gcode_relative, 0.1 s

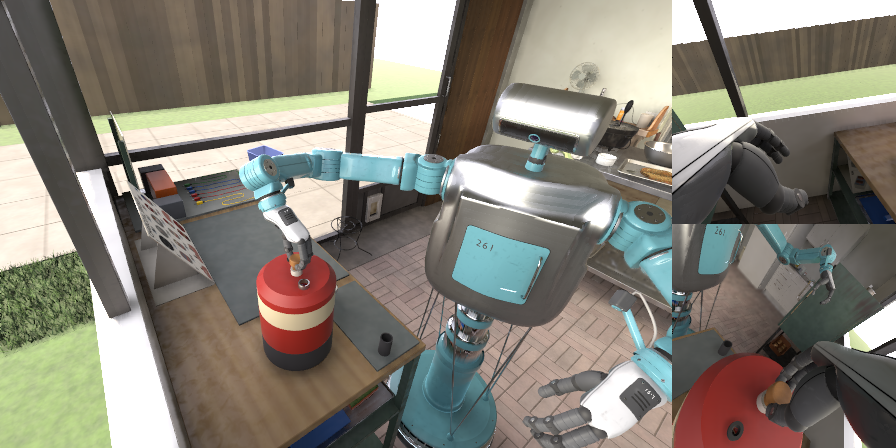R 451 -425 321, -1 0 -100, 25 97 0, 25, tips 15 27 124, 21 68 125, 4 67 124. L 563 102 358, -9 -54 -84, -98 18 0, 50, tips 15 -14 124, 21 -79 125, 4 -79 126. Base. Camera 949 -44 832, -73 -41 -55, -51 86 5

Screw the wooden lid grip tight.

T1 G91 G1 X0.2 Y0.3 Z-0.1 A-0.1 B0.0 C-11.4 S9.9
T1 M100 (thumb) 0.8 3.6 -2.5
T1 M100 (index) 0.1 -2.6 -1.5
T1 M100 (middle) 0.3 -1.5 -0.7
T2 G91 G1 X0.0 Y0.0 Z0.0 A0.0 B0.0 C0.0 S50.1
